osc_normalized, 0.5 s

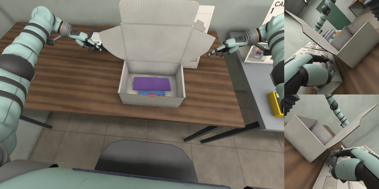R 598 -305 140, 0 30 -95, -1 95 30, 0, tips 28 65 80, 24 93 102, 5 34 54. L 586 307 140, 1 -30 -95, -1 95 -30, 0, tips 28 -66 79, 25 -92 102, 5 -33 54. Base. Head 6 54. Camera 131 7 569, 47 6 -88, 10 -100 -1

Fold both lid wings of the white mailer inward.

[0.022, 0.095, -0.022, 0.000, 0.000, 0.000, 1.00, 0.000, 0.000, 0.000, 0.000, 0.000, 0.000, 0.000, 0.000, 0.000, 0.027, -0.101, -0.012, 0.000, 0.000, 0.000, 1.00, 0.000, 0.000, 0.000, 0.000, 0.000, 0.000, 0.000, 0.000, 0.000, 0.000, 0.000, 0.000, 0.000, 0.000]
